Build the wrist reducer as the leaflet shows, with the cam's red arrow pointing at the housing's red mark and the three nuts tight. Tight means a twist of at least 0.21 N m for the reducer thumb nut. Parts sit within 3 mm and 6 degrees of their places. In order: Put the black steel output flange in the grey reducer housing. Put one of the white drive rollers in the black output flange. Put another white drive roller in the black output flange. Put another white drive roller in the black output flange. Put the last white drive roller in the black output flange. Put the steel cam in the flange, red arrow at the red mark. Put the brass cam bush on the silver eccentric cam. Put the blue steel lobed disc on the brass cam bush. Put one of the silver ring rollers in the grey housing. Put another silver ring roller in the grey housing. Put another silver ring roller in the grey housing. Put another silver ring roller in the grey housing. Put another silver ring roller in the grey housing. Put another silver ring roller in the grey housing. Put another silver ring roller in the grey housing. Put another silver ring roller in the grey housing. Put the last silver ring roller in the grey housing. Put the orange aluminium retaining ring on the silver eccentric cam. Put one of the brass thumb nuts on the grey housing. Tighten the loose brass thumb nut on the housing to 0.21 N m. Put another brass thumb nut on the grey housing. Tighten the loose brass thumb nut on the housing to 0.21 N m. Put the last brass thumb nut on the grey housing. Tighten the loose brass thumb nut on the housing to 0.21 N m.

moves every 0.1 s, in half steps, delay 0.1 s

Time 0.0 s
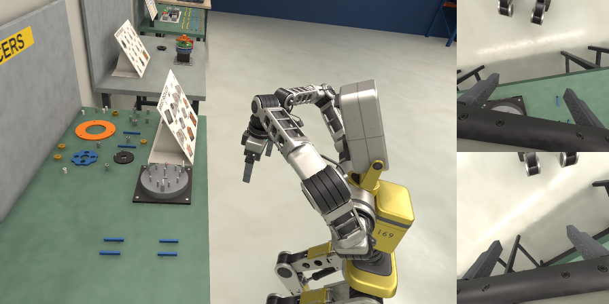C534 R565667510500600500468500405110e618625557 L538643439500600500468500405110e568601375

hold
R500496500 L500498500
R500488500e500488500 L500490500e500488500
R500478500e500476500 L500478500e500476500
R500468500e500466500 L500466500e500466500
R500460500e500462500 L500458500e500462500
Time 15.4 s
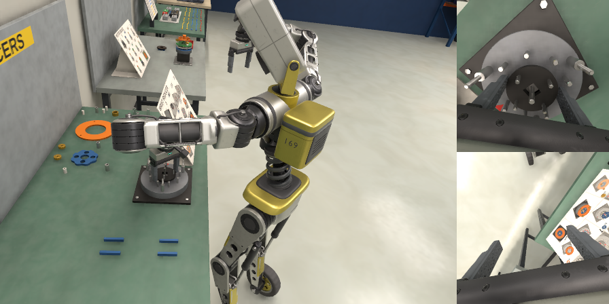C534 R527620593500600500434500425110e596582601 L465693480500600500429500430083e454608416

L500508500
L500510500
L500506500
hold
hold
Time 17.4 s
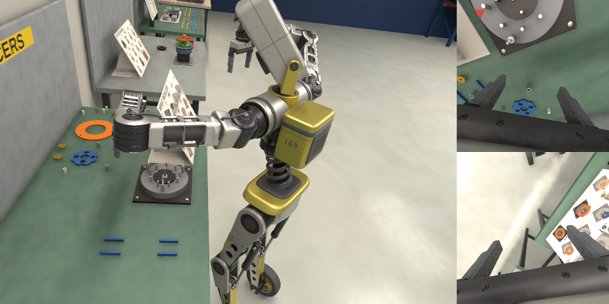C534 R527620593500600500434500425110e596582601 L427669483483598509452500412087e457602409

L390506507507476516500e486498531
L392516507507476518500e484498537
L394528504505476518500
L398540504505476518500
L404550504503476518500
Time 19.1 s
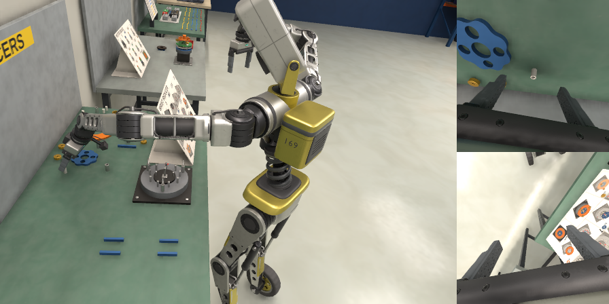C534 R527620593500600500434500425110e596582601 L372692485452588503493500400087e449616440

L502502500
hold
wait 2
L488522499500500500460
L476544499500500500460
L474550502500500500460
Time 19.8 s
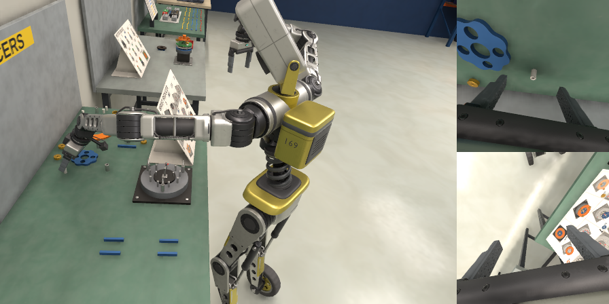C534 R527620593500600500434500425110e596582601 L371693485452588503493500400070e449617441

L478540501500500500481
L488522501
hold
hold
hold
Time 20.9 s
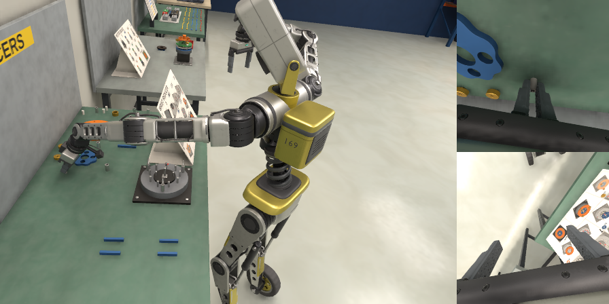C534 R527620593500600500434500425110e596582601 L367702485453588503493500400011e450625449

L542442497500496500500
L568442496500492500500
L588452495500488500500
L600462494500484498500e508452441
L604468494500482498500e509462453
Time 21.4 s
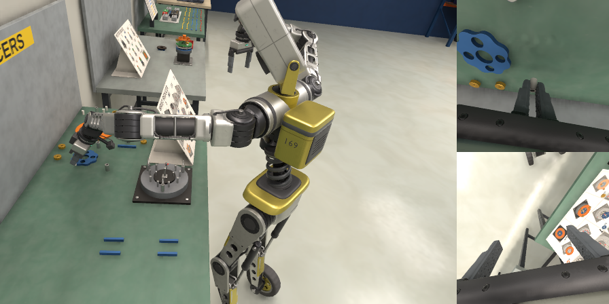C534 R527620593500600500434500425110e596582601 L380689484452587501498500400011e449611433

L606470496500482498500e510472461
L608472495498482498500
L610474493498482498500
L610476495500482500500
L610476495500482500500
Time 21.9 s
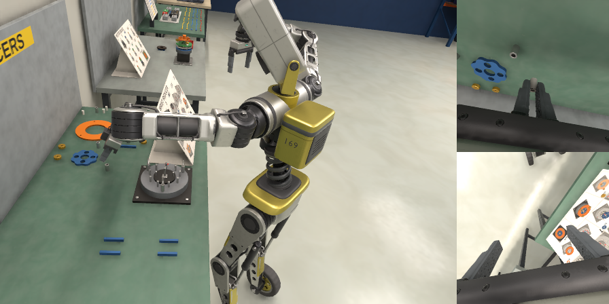C534 R527620593500600500434500425110e596582601 L409681483453588493514500401011e452604422

L608478495500482498500
L610480493498480498500
L610478493498480498500e495484522
L610478495500482498500
L598494496500482498500
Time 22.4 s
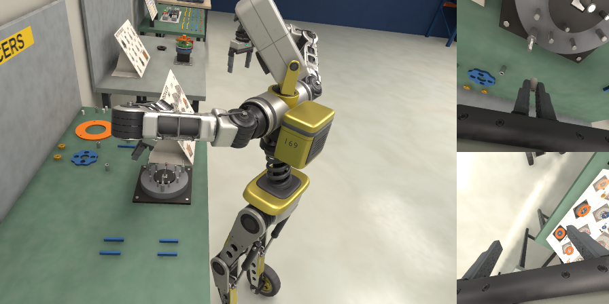C534 R527620593500600500434500425110e596582600 L438675481454588486531501405011e452602422

L578518497498484498500
L550540497498488498500
L522552499
L504544500500498500500
L500522500
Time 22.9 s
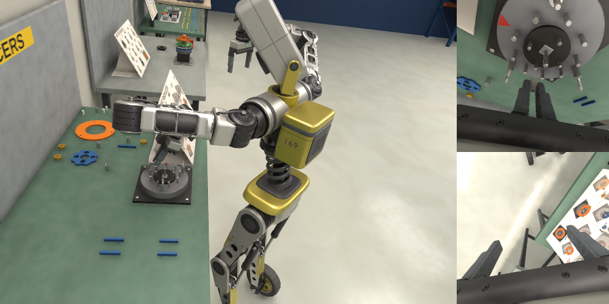C534 R527620593500600500434500425110e596582600 L456680481457588480542500409011e450605432

hold
hold
L500500500
L500504500
L500508500
L500510500
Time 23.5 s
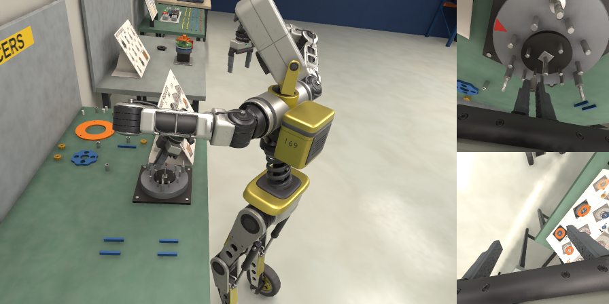C534 R527620593500600500434500425110e596582600 L456684481457588480542500409011e449606433

L500510498
L500514498
L500518500
L500520500
L500520500
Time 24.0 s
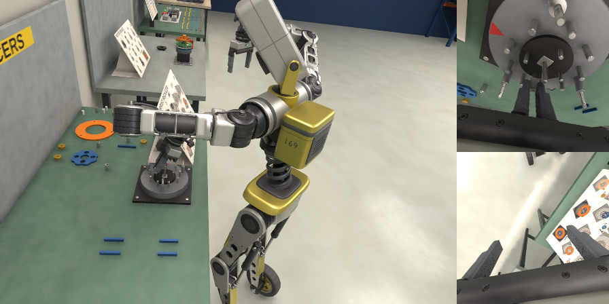C534 R527620593500600500434500425110e596582600 L456687480457588480542500409011e449608433

L500514500
L500506500
hold
hold
L500502500500500500510
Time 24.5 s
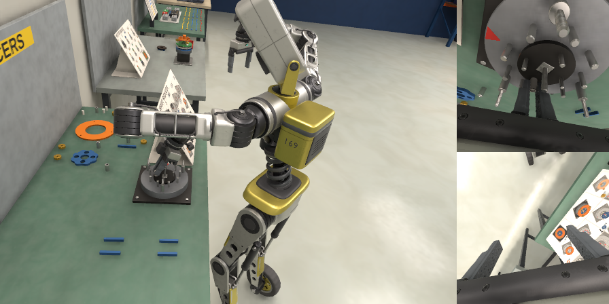C534 R527620593500600500434500425110e596582600 L456690480457588480542500409011e449610434

L500502500500500500507
hold
hold
L500484500
L500460500
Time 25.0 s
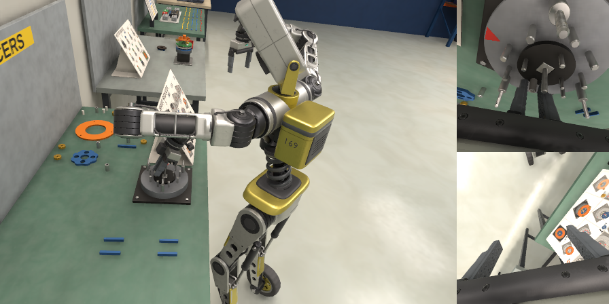C534 R527620593500600500434500425110e596582600 L456690480457588480542500409018e449610434

L500438502502500500500
L502428502504500496500e509460475
L504424502505500488500
L504424502509500477500
L506430502512500469500
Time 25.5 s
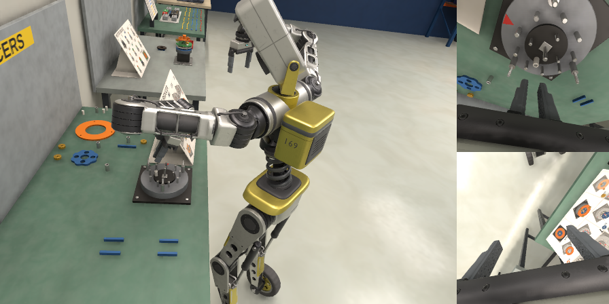C534 R527620593500600500434500425110e596582600 L456672481462591483542501409018e451602428

L506436504514500467500
L508464504514500469500
L506508504514498469500
L506528504512498471500
L506518502511500475500
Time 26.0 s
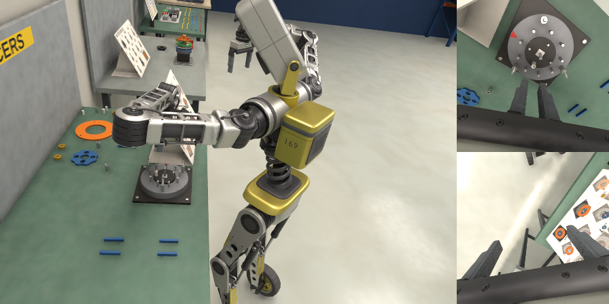C534 R527620593500600500434500425110e596582600 L458664482491599496542500409018e456600413

L504502502507500484500
hold
L500500502
hold
hold
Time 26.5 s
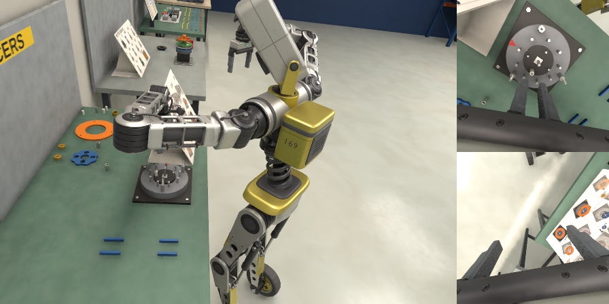C534 R527620593500600500434500425110e596582600 L459665482500600500542500409018e457603410

B499500501
B499500505
B500500510
B500500515
B500500520
L500500498 B500500526
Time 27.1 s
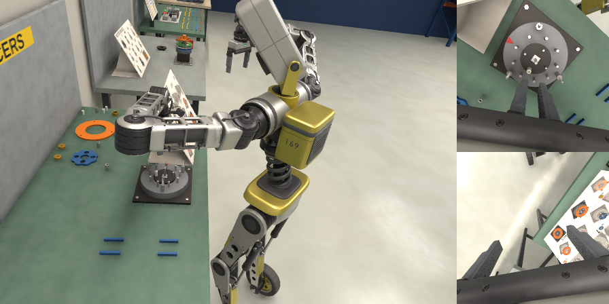C534 R524620591500600500436500423110e593582601 L459665479500600500545500411018e459603407

B500500531
B500500535
B500500540
B500500545
R498500500 B500500549
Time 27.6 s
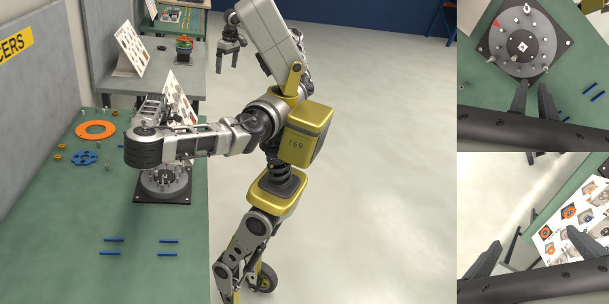C534 R511620585500600500446500416110e578582603 L460665466500600500555500417018e469603395

L500500498 B500500553
B500500558
B500500562
R500500498 B500500565
B500500568
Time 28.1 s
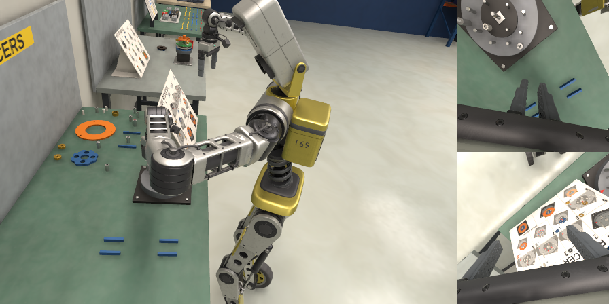C534 R490620572500600500465500407110e553582603 L465665444500600500571500430018e489603376

B500500571
B500500574
B500500577
B500500580
B500500582
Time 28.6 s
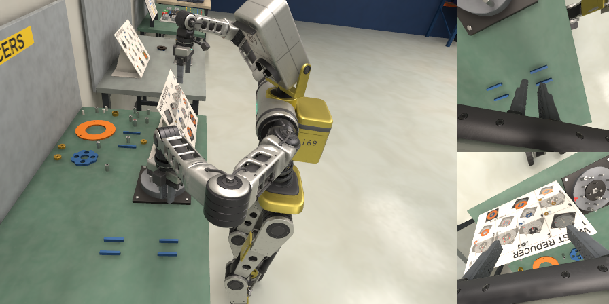C534 R468620547500600500491500400110e520582594 L479665418500600500587500451018e519603359

B500500583
B500500585
B500500586
B500500587
B500500587
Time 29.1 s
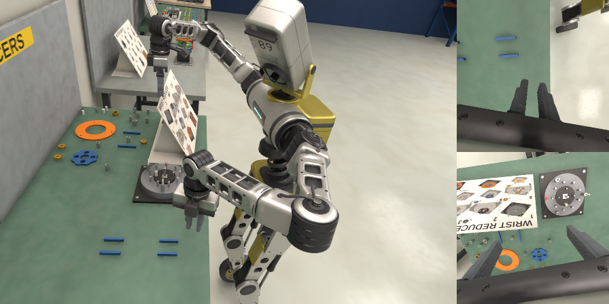C534 R452620513500600500522500403110e487582574 L502665393500600500598500481018e560603350

B500500587
B500500587
R499500498 B500500587
B500500586
R500500500 B500500585
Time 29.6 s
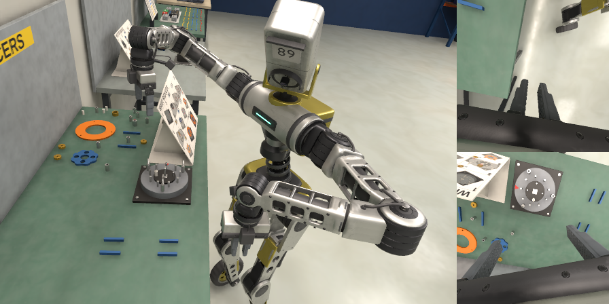C534 R448620474500600500553500415110e461582543 L534665377500600500599500514018e602603354

B500500583
B500500581
B500500580
B500500578
B500500575
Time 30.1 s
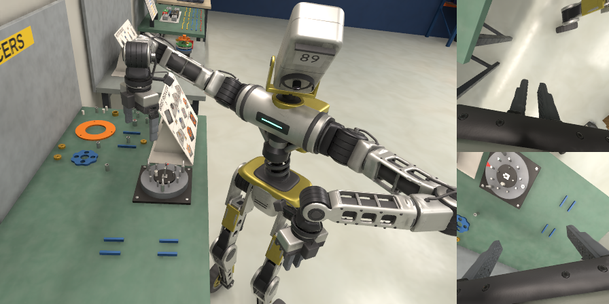C534 R455620438500600500576500435110e446582507 L567665372500600500590500543018e639603371

B500500572
B500500569
B500500565
B500500561
R500500502 B500500558
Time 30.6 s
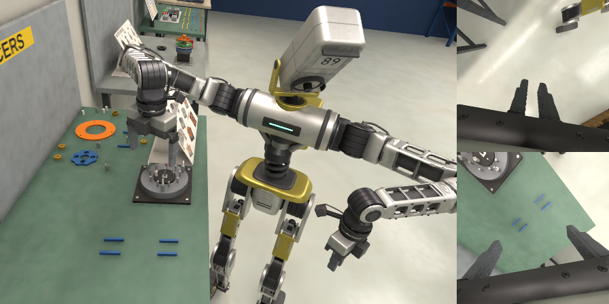C534 R470620410500600500591500458110e444582474 L596665376500600500575500566018e665603394

B500500554
B500500550
B500500546
B500500541
B500500536
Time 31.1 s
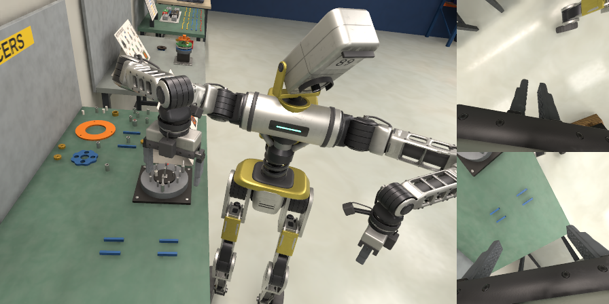C534 R486620392500600500597500477110e447582450 L616665384500600500561500579018e680603415

L498500499 B500500531
B500500526
R497500501 B500500521
B500500516
B500500510
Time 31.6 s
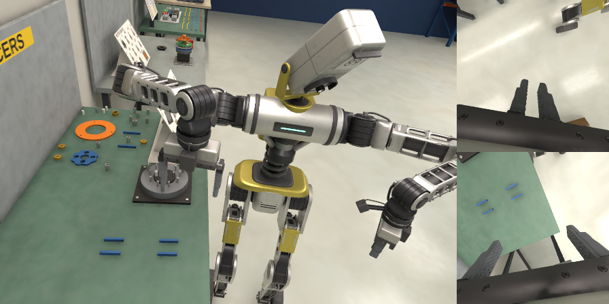C534 R496620384500600500599500487110e451582437 L626665389500600500552500586018e686603428

B500500505
B498500502
B493500500
B487500500
L499498502 B480500500
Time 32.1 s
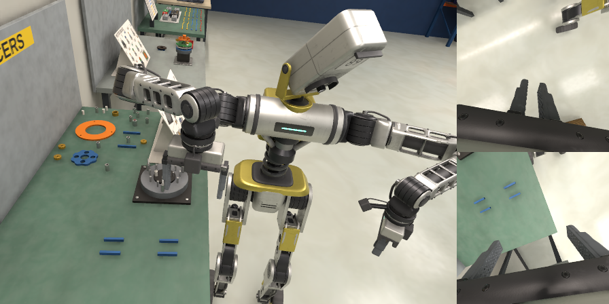C534 R498620383500600500599500489110e452582436 L628665391500600500550500587018e688603431

B473500500
B466500500
B460500500
B455500500
B450500500
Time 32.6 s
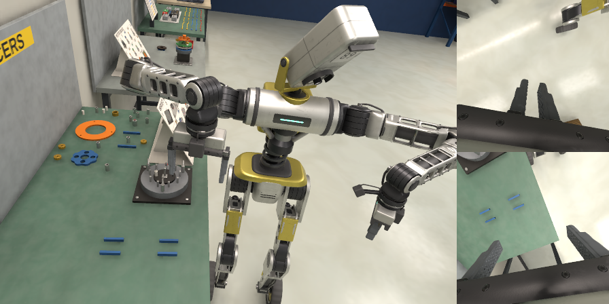C534 R499620399500600500599500489110e453582452 L628665407500600500550500587018e688603447

B445500500
B441500500
B437500500
B434500500
B431500500
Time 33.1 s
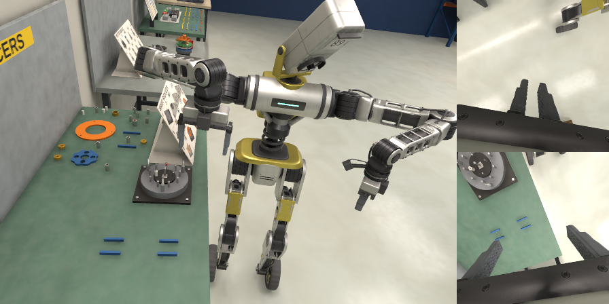C534 R500620429500600500599500489110e454582482 L630665437500600500550500587018e690603477

B429500500
B428500500
B427500500
B427500500
B427500500
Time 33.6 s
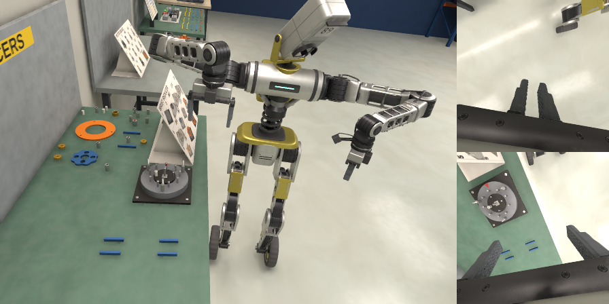C534 R502620468500600500599500489110e456582520 L632665476500600500550500587018e691603515

B428500500
B430500500
B432500500
B435500500
R500500500 B439500500
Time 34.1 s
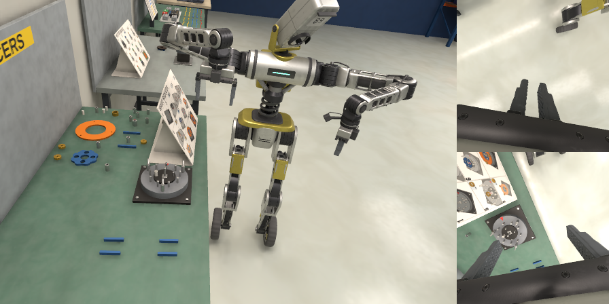C534 R504620506500600500599500489110e458582559 L633665514500600500550500587018e693603554

B443500500
B447500500
B452500500
B457500500
B463500500
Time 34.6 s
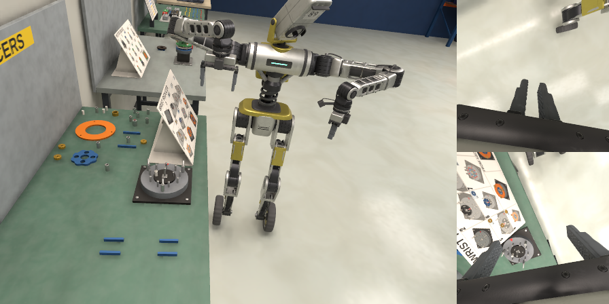C534 R505620537500600500599500489110e459582589 L635665544500600500550500587018e695603584

B469500500
B476500500
B483500500
B489500500
B496500498
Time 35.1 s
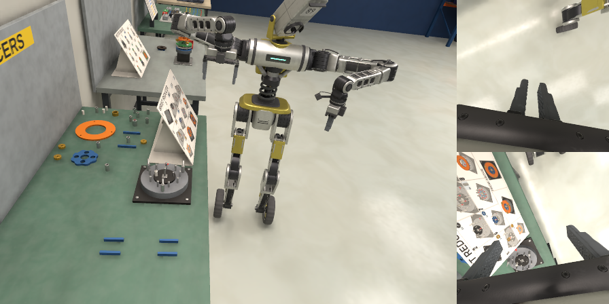C534 R506620552500600500599500489110e460582604 L636665560500600500550500587018e695603599

B506500490
B519500474
R498502496 L498502496 B531499456
B539498443
R496502498501502498500 L497500496500502500500 B543497437
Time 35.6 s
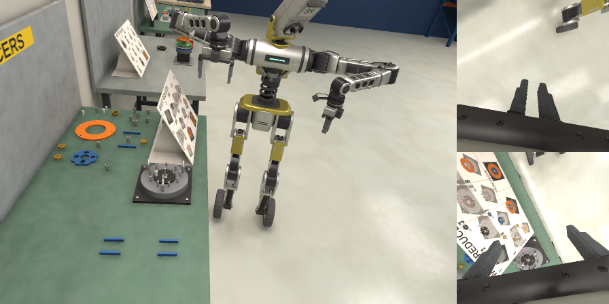C534 R499620551499600500598500482110e456582607 L629665550500600500556500583018e691603585

L498500499 B543497438
B538498445
B528499458
B516500476
L503498505
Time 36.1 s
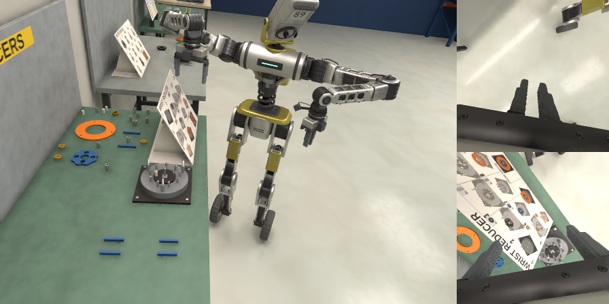C534 R476620548501600500592500461110e446583612 L602665520500600500573500569018e671603541

R504498501499498502500 L505498503 B500500499
B500500499
R500500500500500500500 B502500496
B504500495
R500500500 B505500493
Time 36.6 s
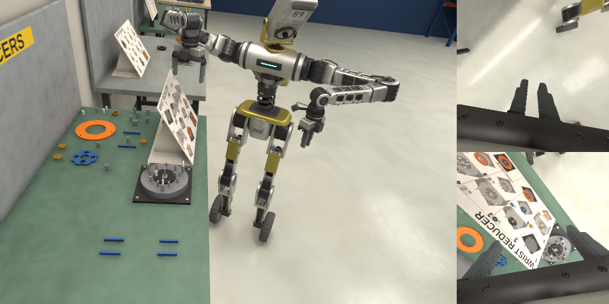C534 R474620549500600500592500460110e446582613 L601665518500600500574500567018e670603538

B506500492
B506500491
B507500490
B508500489
B509500488
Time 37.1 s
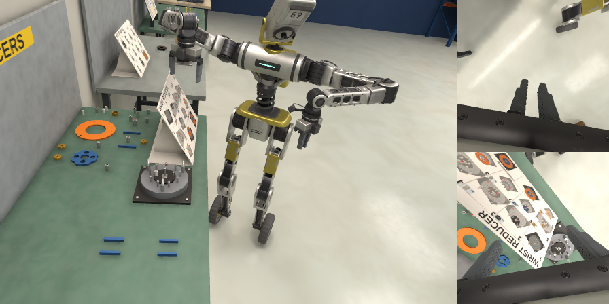C534 R471620549500600500590500457110e445582614 L596665514500600500576500565018e666603532

B509500487
B509499486
B510499486
B510500485
B510500485
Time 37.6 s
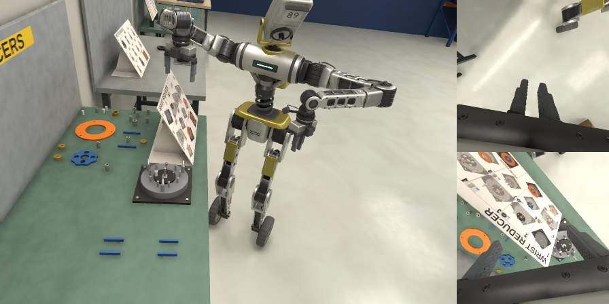C534 R466620550500600500588500453110e442582615 L589665508500600500579500561018e659603523

B511500484
B511500484
B511500484
B511500485
B511500485
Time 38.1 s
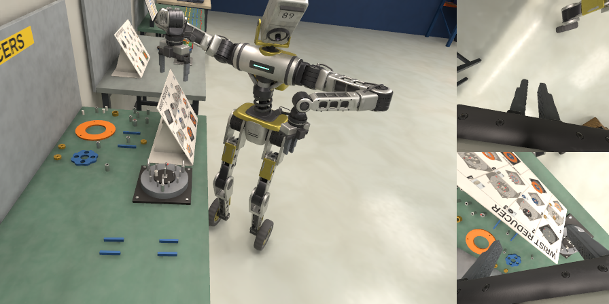C534 R460620550500600500585500448110e440582617 L580665502500600500583500556018e651603512

B510500485
B510500485
B510500485
B509500486
B509500487
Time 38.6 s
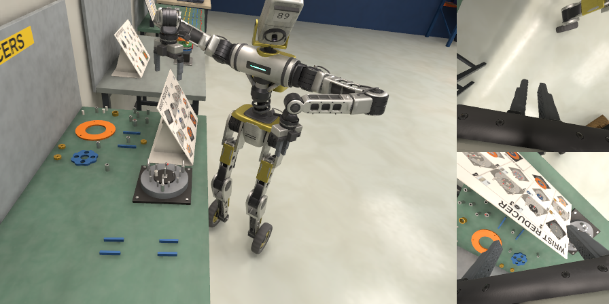C534 R454620551500600500582500443110e438582619 L571665496500600500586500551018e643603503

B508500488
B508499489
B507499490
B506500491
B505500492
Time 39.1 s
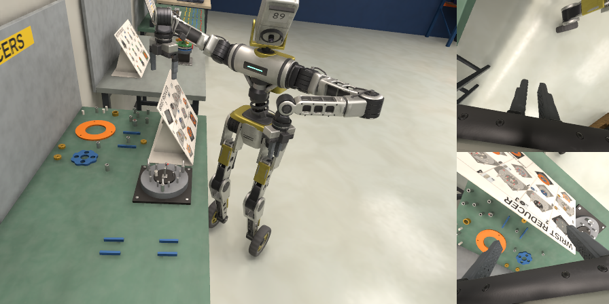C534 R449620552500600500580500439110e436582621 L564665492500600500588500548018e636603496

B505500494
B504500495
B503500496
hold
B500500499
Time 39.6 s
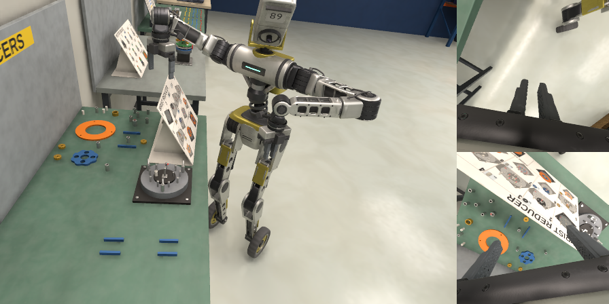C534 R447620553500600500578500438110e436582622 L560665490500600500589500546018e632603492

hold
hold
hold
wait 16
B501500503
B501500507
